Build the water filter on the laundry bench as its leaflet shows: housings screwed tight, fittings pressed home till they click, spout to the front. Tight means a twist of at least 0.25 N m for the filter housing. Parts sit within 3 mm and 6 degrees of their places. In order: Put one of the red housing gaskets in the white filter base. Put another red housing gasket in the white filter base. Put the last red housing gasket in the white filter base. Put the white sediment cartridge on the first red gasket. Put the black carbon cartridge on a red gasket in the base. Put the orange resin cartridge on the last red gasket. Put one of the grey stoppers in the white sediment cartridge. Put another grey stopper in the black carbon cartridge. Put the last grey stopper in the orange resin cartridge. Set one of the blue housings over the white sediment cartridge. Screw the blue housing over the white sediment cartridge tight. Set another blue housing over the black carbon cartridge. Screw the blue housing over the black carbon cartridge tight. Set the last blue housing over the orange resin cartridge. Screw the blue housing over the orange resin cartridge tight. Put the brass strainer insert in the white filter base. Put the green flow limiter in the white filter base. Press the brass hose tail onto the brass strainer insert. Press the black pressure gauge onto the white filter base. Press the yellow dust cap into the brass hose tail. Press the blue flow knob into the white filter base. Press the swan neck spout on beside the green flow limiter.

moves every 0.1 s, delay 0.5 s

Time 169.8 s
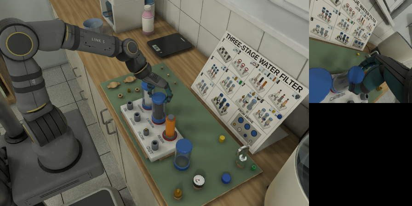C546 R503661413501600500592499460048t512508604i518569605m503569605e416582383

R501500500501563501500
R501500500500554501500e541529518
R501500500500540501500
R501500500500523500500t505519497m501496499
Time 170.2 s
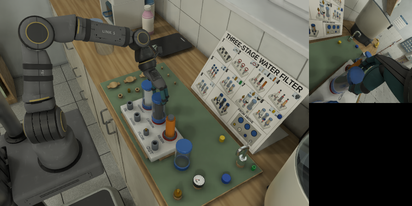C546 R503662413501600499544499410048t512508604i518569605m502569605e417591405

R500500500501510500500
hold
hold
hold
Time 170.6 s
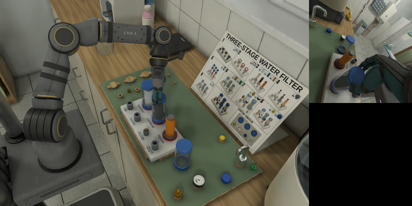C546 R503662412500600499476499403048t511508604i518569605m502569605e431604417

Rt503511500i500494500m500498500
Rt500502500i500499500m500499500
Rt500499500i500501500m500501500
Rt500499500i500502500m500502500
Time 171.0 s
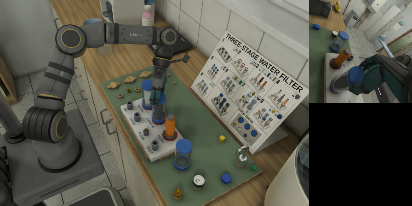C546 R503662413500600499462499407048t512509604i518569605m503569605e435606418

Rt501499500i500502500m500503500
Rt501498500i500503500m500503500
Rt501493500i500507500m500507500
Rt501495500i500506500
Rm501504500
Ri500501500
R501500500500496500500
